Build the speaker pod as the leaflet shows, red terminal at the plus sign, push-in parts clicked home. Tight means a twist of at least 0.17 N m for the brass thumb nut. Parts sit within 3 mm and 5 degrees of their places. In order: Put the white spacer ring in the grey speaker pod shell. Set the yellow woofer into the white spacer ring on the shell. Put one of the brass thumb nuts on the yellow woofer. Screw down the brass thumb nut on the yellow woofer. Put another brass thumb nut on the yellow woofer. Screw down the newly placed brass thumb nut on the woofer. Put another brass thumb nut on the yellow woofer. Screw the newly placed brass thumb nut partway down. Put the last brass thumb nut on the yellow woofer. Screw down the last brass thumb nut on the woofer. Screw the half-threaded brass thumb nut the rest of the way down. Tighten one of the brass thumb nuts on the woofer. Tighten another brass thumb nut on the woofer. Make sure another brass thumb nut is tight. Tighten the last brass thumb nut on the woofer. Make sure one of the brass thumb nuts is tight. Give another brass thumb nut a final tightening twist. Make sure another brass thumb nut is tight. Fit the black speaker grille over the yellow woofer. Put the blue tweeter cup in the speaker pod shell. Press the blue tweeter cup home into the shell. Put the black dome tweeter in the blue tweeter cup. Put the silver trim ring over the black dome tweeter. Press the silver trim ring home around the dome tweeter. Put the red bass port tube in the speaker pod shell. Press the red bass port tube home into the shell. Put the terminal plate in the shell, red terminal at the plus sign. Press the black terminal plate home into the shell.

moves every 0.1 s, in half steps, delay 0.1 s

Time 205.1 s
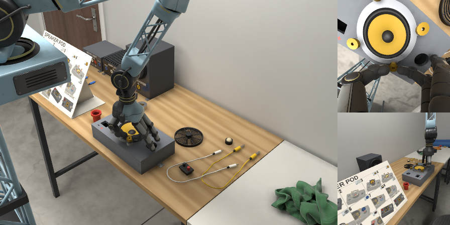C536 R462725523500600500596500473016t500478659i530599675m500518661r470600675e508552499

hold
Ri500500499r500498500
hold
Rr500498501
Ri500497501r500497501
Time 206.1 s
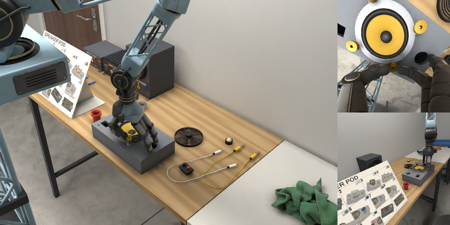C536 R461725523500600500590500456016t500478659i530595676m500518661r470594676e510554494

R503506499500580500500
R503506499500580500500
R503506499502578501500e513556403
R503506499502580501500
R504506500501580503500
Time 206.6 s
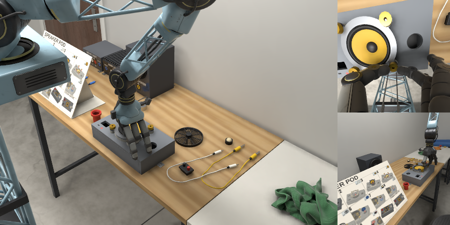C536 R461725522500600501543501410016t500478659i530595676m500518660r470594676e513565471

R504506500499580502500e501562409
R504506500500580500500
R504506500500582500500
R504506500502576501500
R506506501500552500500
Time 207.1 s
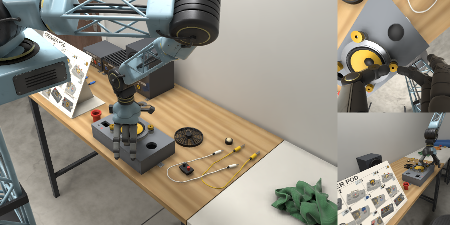C536 R460726522501600502479502402016t500478659i530595676m500518660r470594676e512580451

hold
R504506500
hold
hold
R504506500499536502500
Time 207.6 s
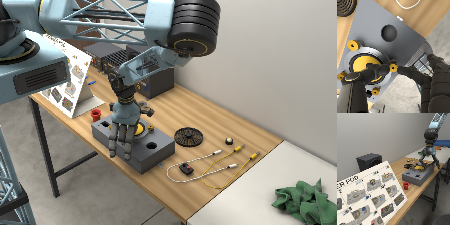C536 R460725522501600502470502405016t500478659i530595676m500518660r470594676e512582449

R504506500501560503500e483558440
R504506500502552501500
hold
R500504504498508499500
hold
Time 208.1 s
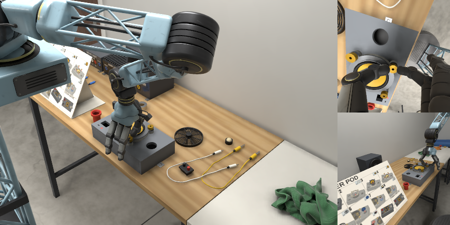C536 R461726522501600501445502416016t500479659i530595676m500518660r470594676e510589441

hold
Rt500515491m500477487
Rt500501500m500499500
R501502503t500499500m500500501
Rt500499500m500501500
Rt500498500m500501500
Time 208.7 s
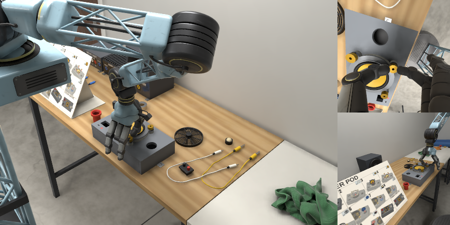C536 R461726522501600501444501417017t500478659i530595676m500518660r470594676e510589441

Rm500501500
Rt500495500i500502499m500505500r500502499
Rt500497499i500515492m500505500r500515492
Rt500498499i500517491m500505500r500517491
R500492500t500501499i500516490m500501500r500521488
R500478500i500515489m500499500r500517488
